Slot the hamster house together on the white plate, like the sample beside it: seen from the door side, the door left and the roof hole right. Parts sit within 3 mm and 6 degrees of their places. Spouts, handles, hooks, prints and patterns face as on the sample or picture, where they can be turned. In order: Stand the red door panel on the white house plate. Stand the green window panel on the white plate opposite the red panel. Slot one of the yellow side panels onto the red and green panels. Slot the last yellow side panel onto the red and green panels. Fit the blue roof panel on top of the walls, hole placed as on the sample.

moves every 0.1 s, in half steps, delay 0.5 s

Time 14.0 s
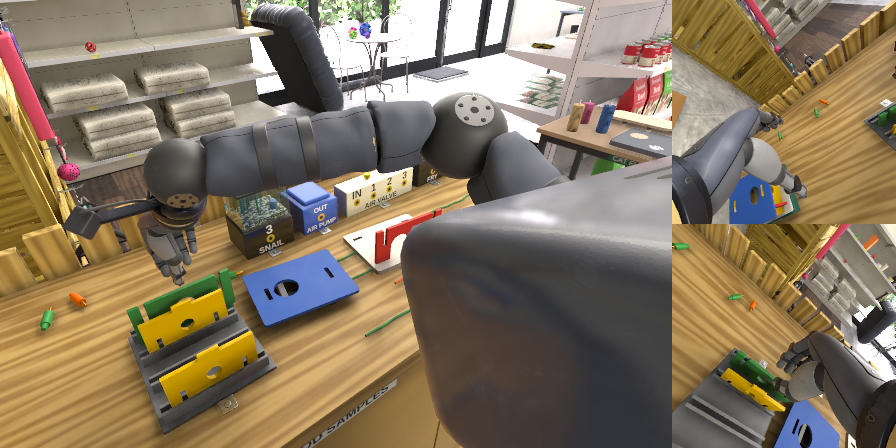C534 R438596362500600500433500574014t515532624i521562625m504561625r487562621l472564609e535543355 L388563321500600500557500418096t515512623i521394624m504394625r487393622l472396602e403564237

R500518500
hold
R502502499
hold
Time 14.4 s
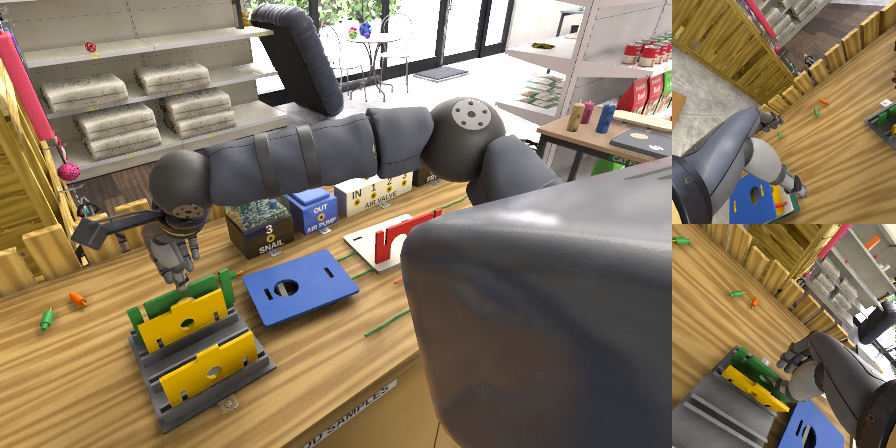C534 R438601363500600500432500574014t515532624i521562625m504561625r487562621l472564609e535546357 L388563321500600500557500418096t515512623i521394624m504394625r487393622l472396602e403564237

R500500500t500504500i500495500m500495500r500495500l500495500
R500500500
Rt500504500i500494500m500495500r501495500l500495500
Rt500504500i500494500m500494500r501495500l500495500
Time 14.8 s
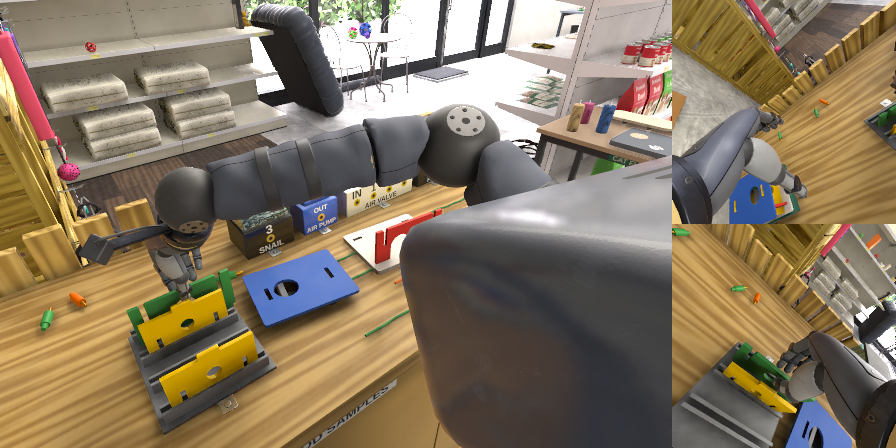C534 R438604363500600500432500574014t515532624i521562625m504561625r487562621l472564609e535547357 L388563321500600500557500418096t515512623i521394624m504394625r487393622l472396602e403564237

Rt500504500i500494500m500495500r500495500l500495500
Rt500501500i500498500m500499500r500494500l500494500
Rt500505498i500497498m500500499r500495500l500495500
Rt501510496i500495497m500499498
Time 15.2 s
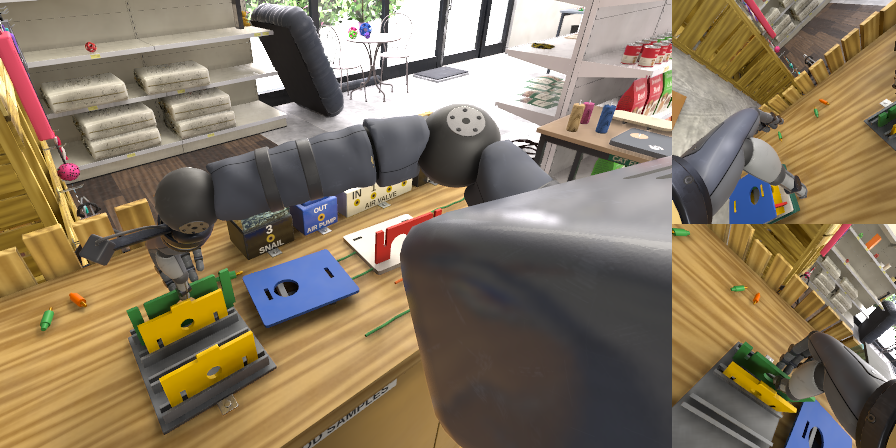C534 R438604363500600500432500574006t515536624i521557626m504557625r487557621l472559609e535547357 L388563321500600500557500418096t515512623i521394624m504394625r487393622l472396602e403564237

Rt501511496
Ri499493498m500498499l501499500
Ri499493498r500498499
hold
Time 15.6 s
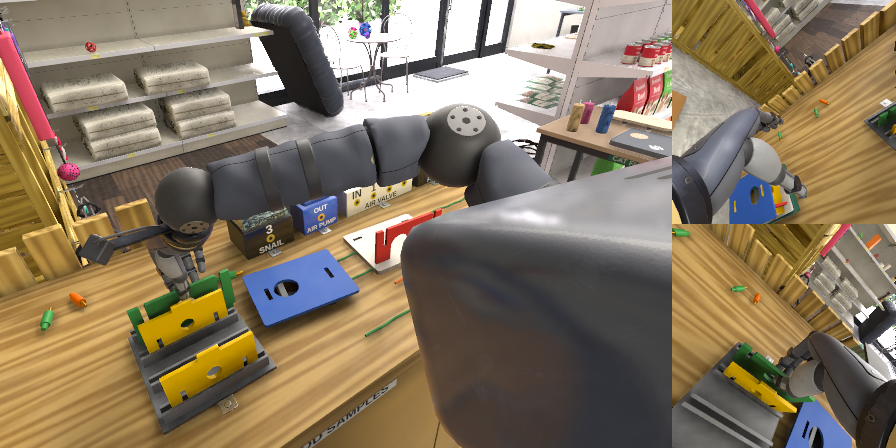C534 R438604363500600500432500574003t515536625i521555626m504554626r488551622l472553609e535547357 L388563320500600500557500418096t515512623i521394624m504394625r487393622l472396602e403564237

hold
R500476500e501484492
R501450502
R508420504
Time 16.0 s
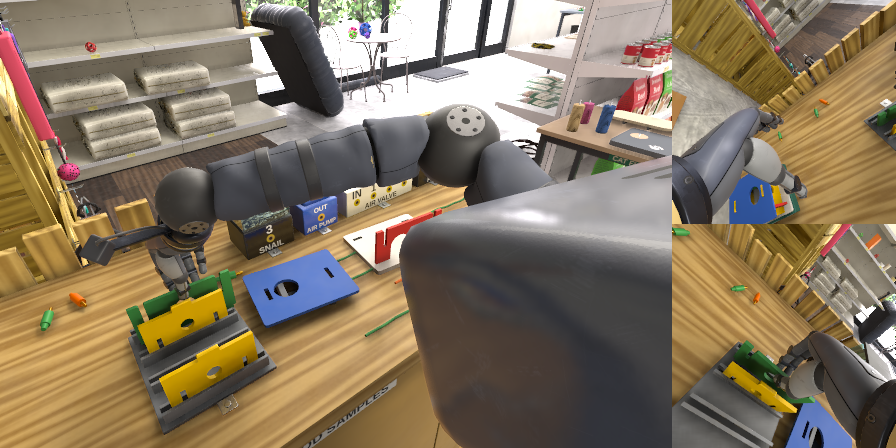C534 R438604363500600500432500574002t515537624i521555626m504553625r487550622l473551609e535547357 L388563321500600500557500418096t515512623i521394624m504394625r487393622l472396602e403564237

R520406513
R545418533500502500500
R570446552e568476521
R585478563500502500500e583486530
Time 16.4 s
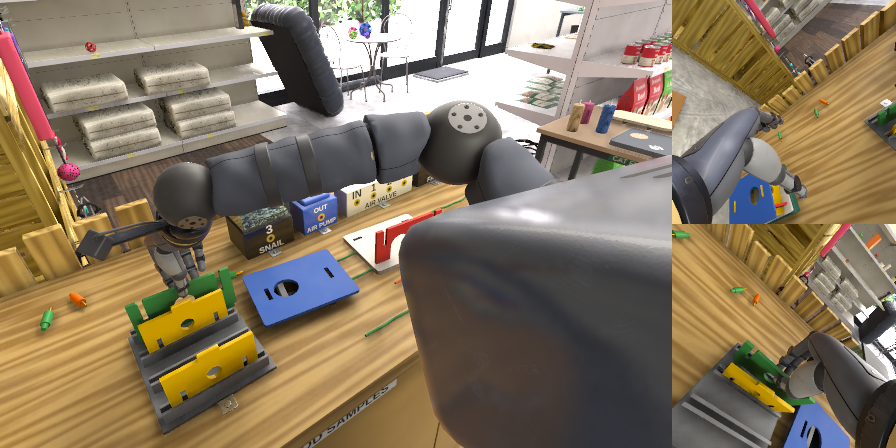C534 R438600363500600500432500574002t515537624i521555626m504553625r487550622l473551609e535544356 L388563321500600500557500418096t515512623i521394624m504394625r487393622l472396602e403564237

R591498567500502500500e589500535
R593508567500502500500e589510535
R592510566500502500500e589514531
R591510567499502498500e587516525
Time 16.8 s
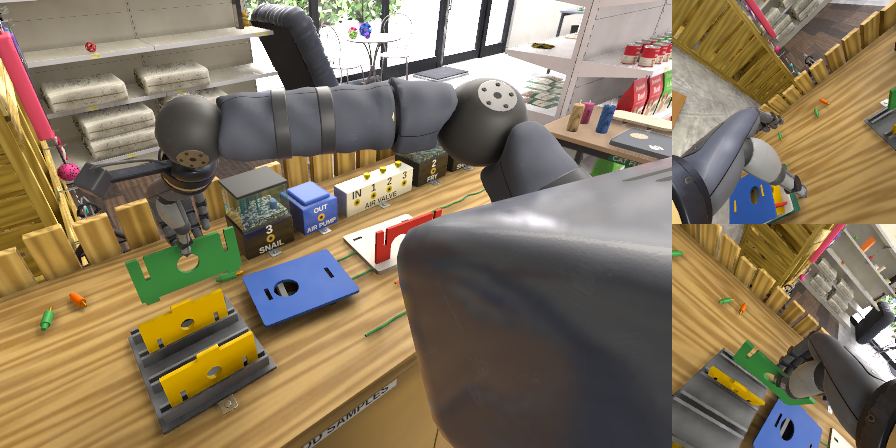C534 R446583369500600500433500574002t516537624i521555626m504553625r487550622l473551609e544538358 L388563320500600500557500418096t515512623i521394624m504394625r487393622l472396602e403564237

R591508567499504498500e583518520
R591508567t499509497e582522516
R591510567e580524510
R591510567500502500500
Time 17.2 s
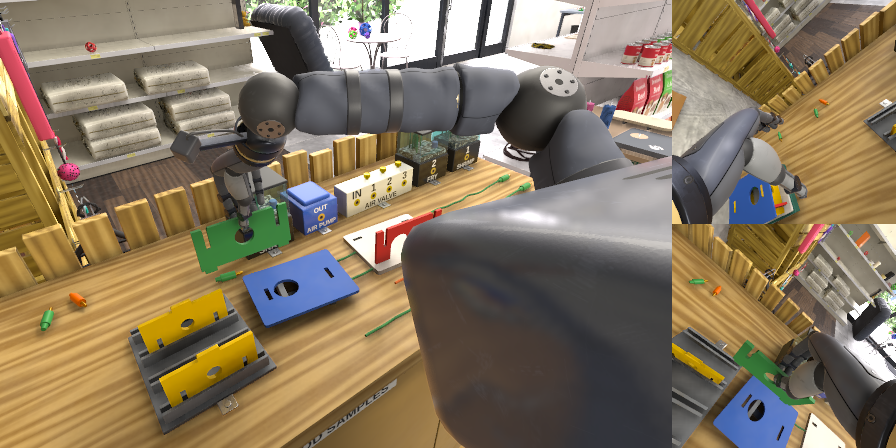C534 R466584384500600500434499575002t516537624i521555626m504553625r487550622l473551609e564540365 L388563321500600500557500418096t515512623i521394624m504394625r487393622l472396602e403564237

R592508566
R591508567502502499500
R591510567502504499500e562524496
R589512565e558524494
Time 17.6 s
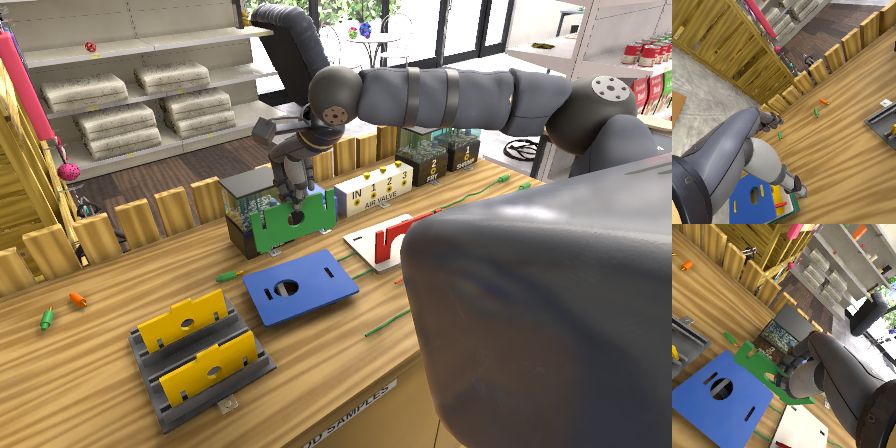C534 R485586398500600500436500576002t515537624i521555626m504553625r487550622l473551609e581544369 L388563321500600500557500418096t515512623i521394624m504394625r487393622l472396602e403564237

R587514562500502500500e554528495
R577532555e546532495
R558546544500502500500e535530496
R535550526e522524499
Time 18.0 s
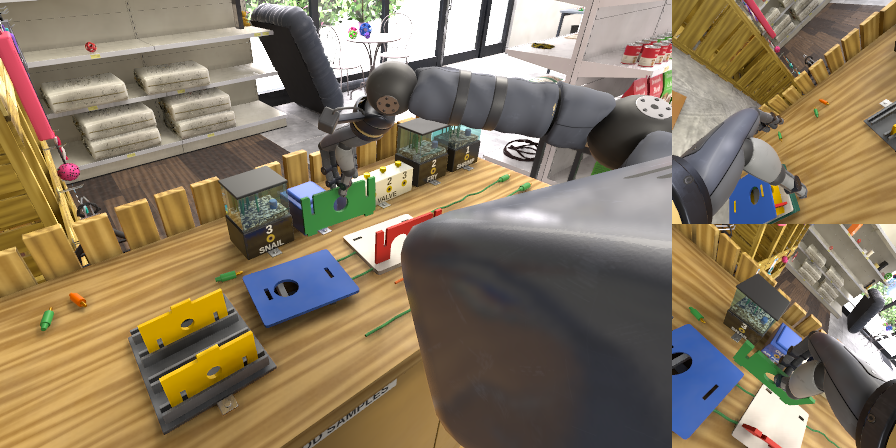C534 R505588413500600500437500578002t515537624i521555626m504553625r487550622l473551609e597551369 L388563321500600500557500418096t515512623i521394624m504394625r487393622l472396602e403564237

R514540512
R501522502
hold
hold
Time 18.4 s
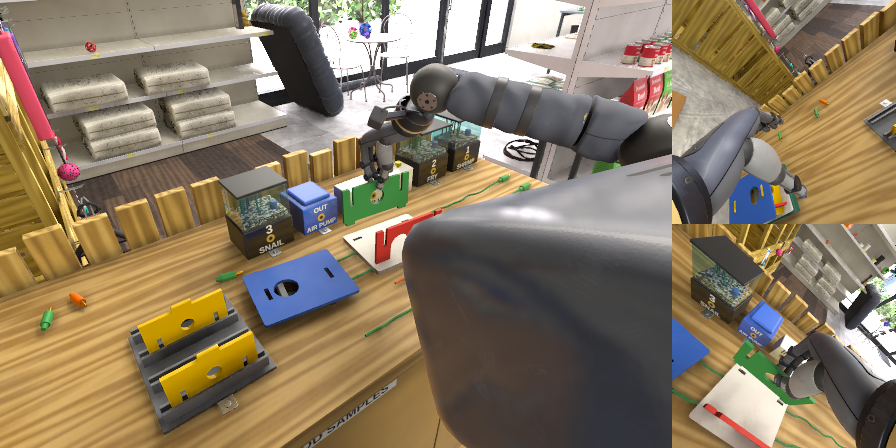C534 R521595425500600500438500578002t515537624i521555626m504553625r487550622l473551609e607557368 L388563321500600500557500418096t515512623i521394624m504394625r487393622l472396602e403564237

hold
hold
R500502500504498502500
R499506498506496505500
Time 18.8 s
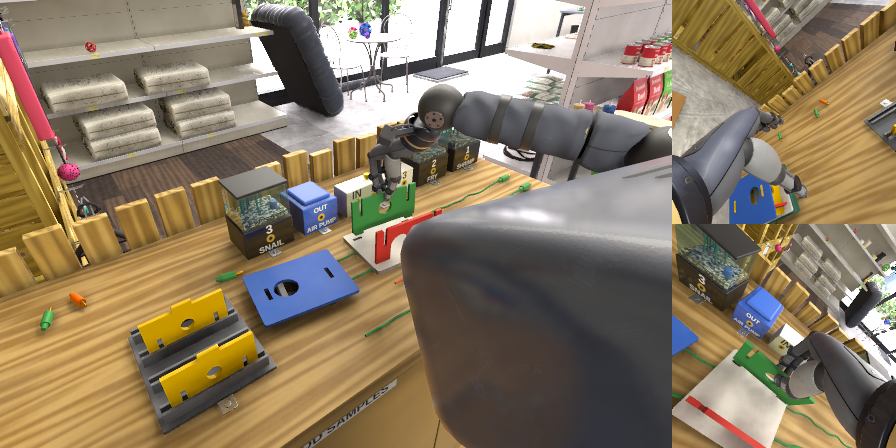C534 R523601427500600500438500579002t515537624i521555626m504553625r487550622l473551609e608559368 L388563321500600500557500418096t515512623i521394624m504394625r487393622l472396602e403564237

R500510497506496505500
R502512499
R500514500
R500514500
R499514498
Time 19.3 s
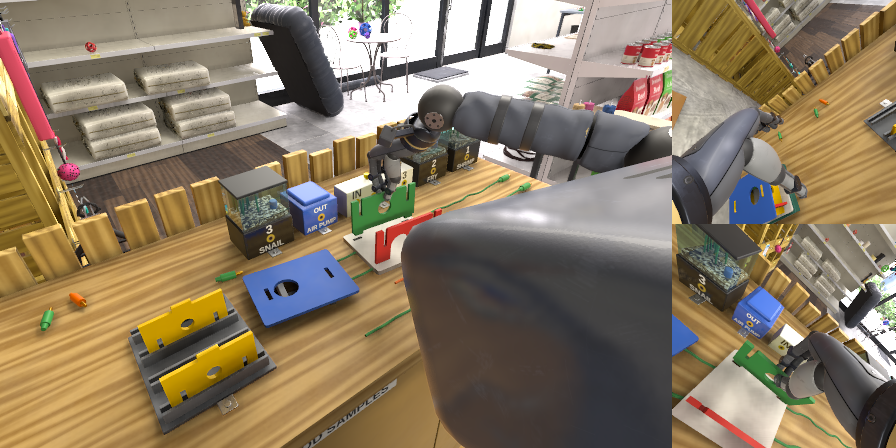C534 R522601427499600502437498578002t515537624i521555626m504553625r487550622l473551609e609560368 L388563321500600500557500418096t515512623i521394624m504394625r487393622l472396602e403564237

R500514500
hold
R502502499
hold
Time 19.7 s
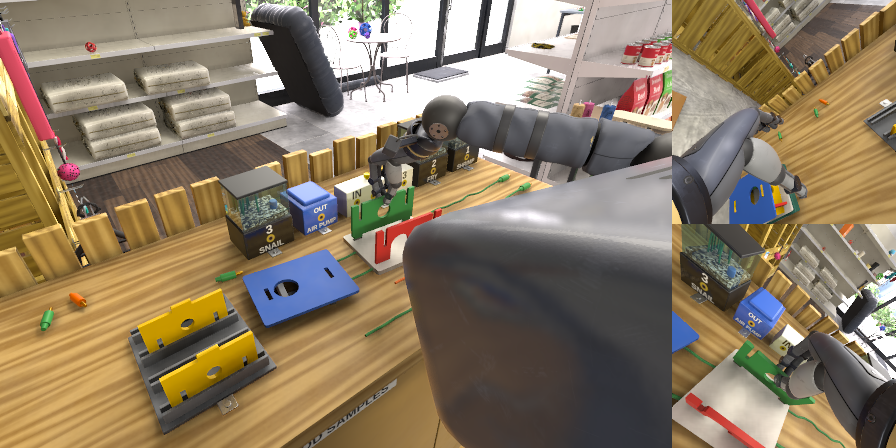C534 R522604426497600504437495577002t515537624i521555626m504553625r487550622l473551609e611562368 L388563321500600500557500418096t515512623i521394624m504394625r487393622l472396602e403564237

hold
hold
Rt500504499i500496499m500499500
Rt501500500i500499500m500499500r500499500
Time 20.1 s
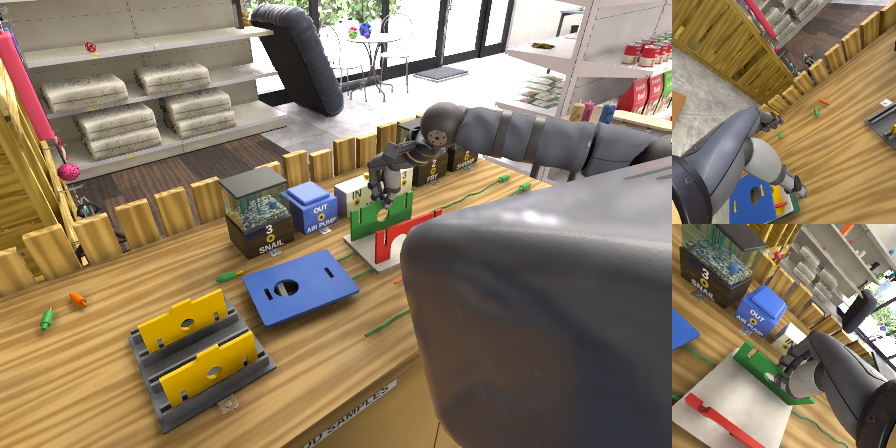C534 R522606426497600504437495577002t515537624i521555626m504553625r487550622l473551609e611562368 L388563320500600500557500418096t515512623i521394624m504394625r487393622l472396602e403564237

Rt500498500i500502500m500502500r500502500l500502500
Rt500498500i500503500m500503500r500503500l500503500
Rt500497500i500504500m500505500r500505500l500505500
Rt500496500i500506500m500506500r500509500l500508500
Rt500498500m500505500r500509500l500507500
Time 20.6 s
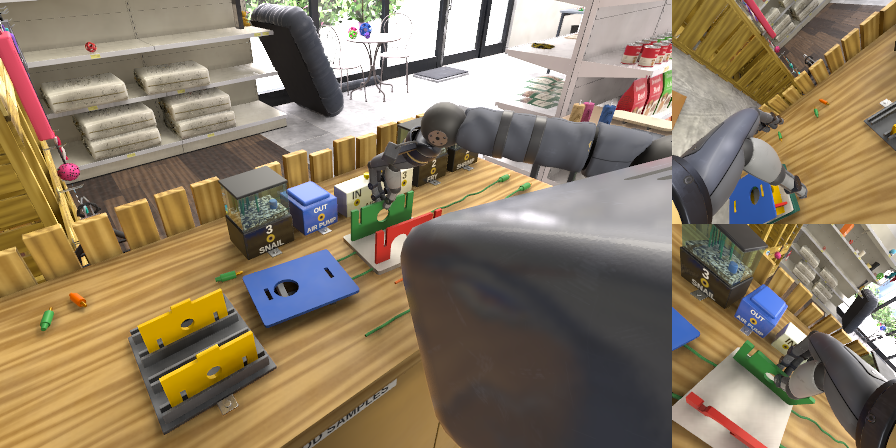C534 R522606426497600504437495577003t515537624i521555626m504553625r487550622l473551609e611562368 L388563320500600500557500418096t515512623i521394624m504394625r487393622l472396602e403564237

Ri500503499r500507500l500507500
Ri500500499l500505500
Rl500504500
R500488500t500497500i500503500m500504500r500504500l500505500
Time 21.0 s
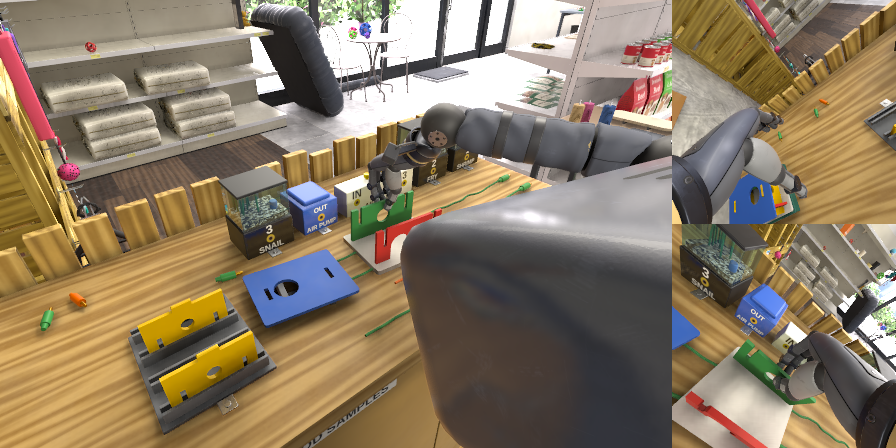C534 R522606426497600504437495577010t515533624i521559626m504558625r487555622l473556609e611563368 L388563321500600500557500418096t515512623i521394624m504394625r487393622l472396602e403564237

R500466500r500503500
R491444492
R477426480e482466499
R455436461t500499500e468460501
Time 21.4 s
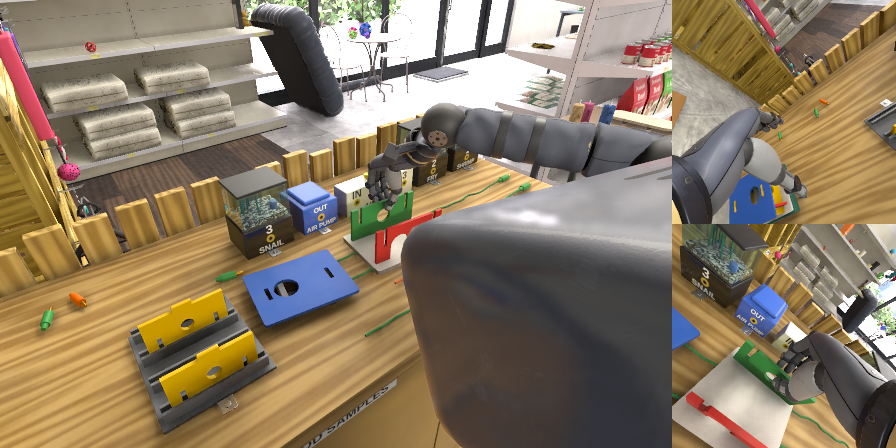C534 R522606426497600504437495577014t515532624i521562625m503561625r487562622l473563609e611563368 L388563321500600500557500418096t515512623i521394624m504394625r487393622l472396602e403564237

R432468444499498498500e461468505
R418496432e453474508
R416504428499498498500e449474509
R418506429e445474507
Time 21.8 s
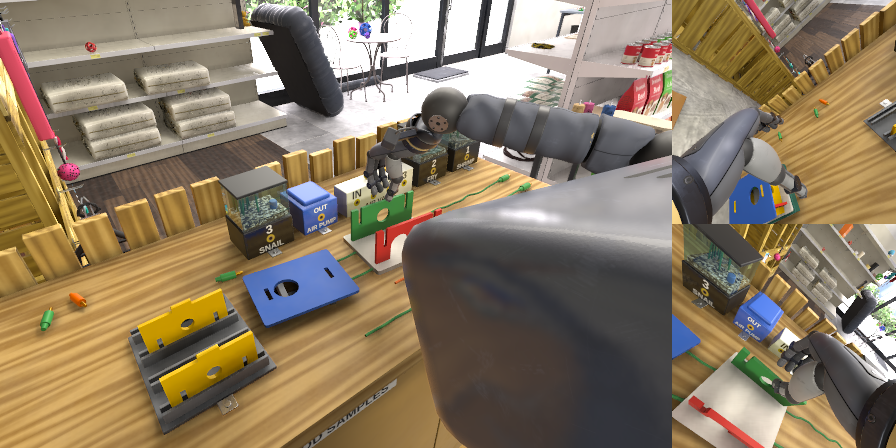C534 R520595425497600504437495577020t515530624i521565625m503565625r487565622l473567609e609559368 L388563321500600500557500418096t515512623i521394624m504394625r487393622l472396602e403564237

R418506429497498500500e439476506
R418506429e432476504
R416506428e428476502
R416504428500498500500e423478498
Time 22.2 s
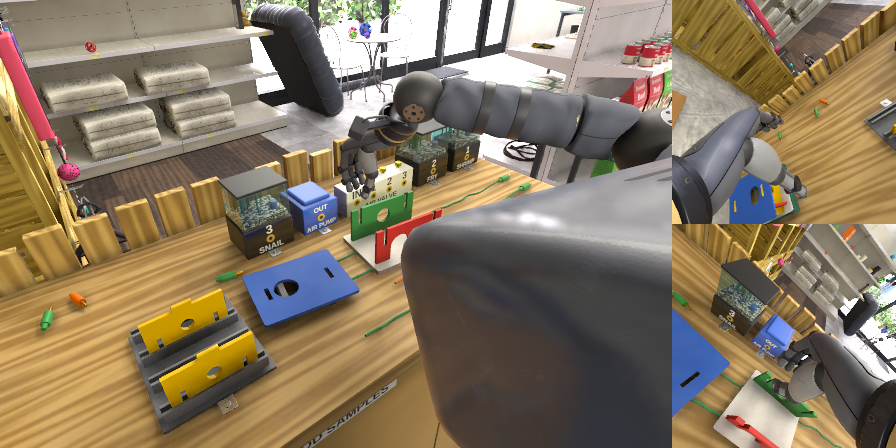C534 R505591411498600504436496576021t515529624i521565625m503565625r487565622l473567609e599552369 L388563321500600500557500418096t515512623i521394624m504394625r487393622l472396602e403564237

R416504428499496498500e421480495
R418504429e417482490
R418506429497498500500e416482486
R418506429
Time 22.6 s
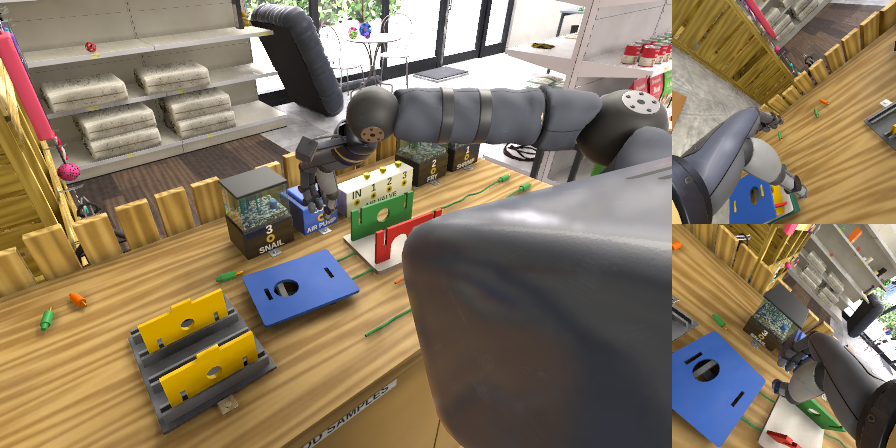C534 R487593395498600503435497576021t515529624i521565625m503565625r487565622l473567609e585547370 L388563321500600500557500418096t515512623i521394624m504394625r487393622l472396602e403564237

R416506428
R417504430500498500500
R418504429e413494465
R425504434497498500500e421494462
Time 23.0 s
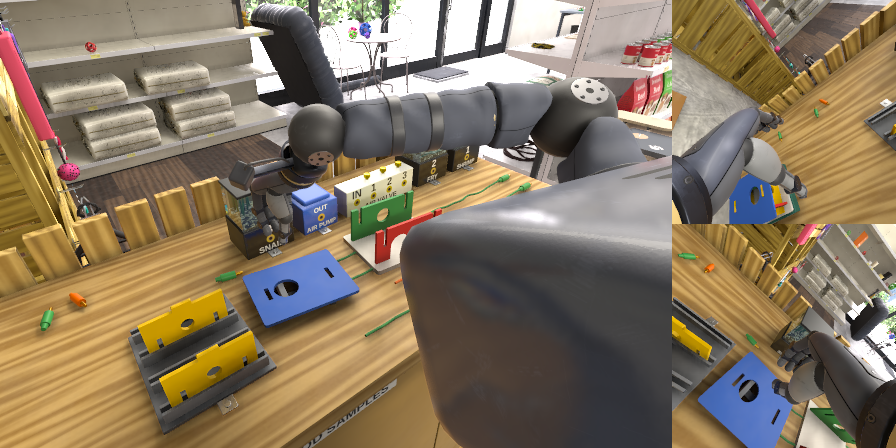C534 R469594380499600502434498575021t515529624i521565625m503565625r487565622l473567609e567542367 L388563321500600500557500418096t515512623i521394624m504394625r487393622l472396602e403564237

R435504444
R451502459
R469502473
R485500486
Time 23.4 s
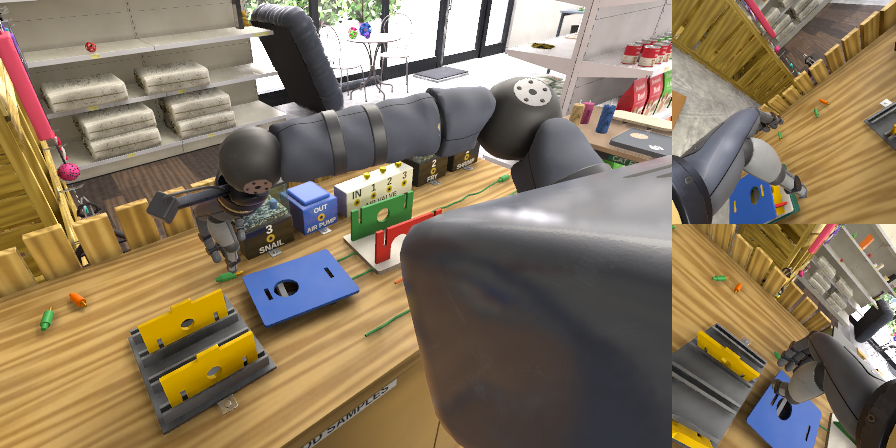C534 R452595364500600501433499574021t515529624i521565625m503565625r487565622l473567609e548541361 L388563321500600500557500418096t515512623i521394624m504394625r487393622l472396602e403564237

R496500495
R500500500500498500500
hold
hold
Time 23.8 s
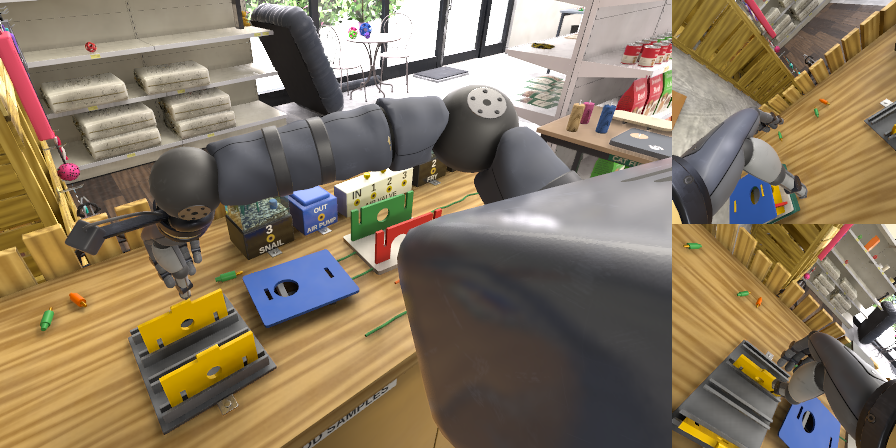C534 R440596355500600500432500574021t515529624i521565625m503565625r487565622l473567609e536542355 L388563320500600500557500418096t515512623i521394624m504394625r487393622l472396602e403564237

hold
R500514500
R500528500
R500538500
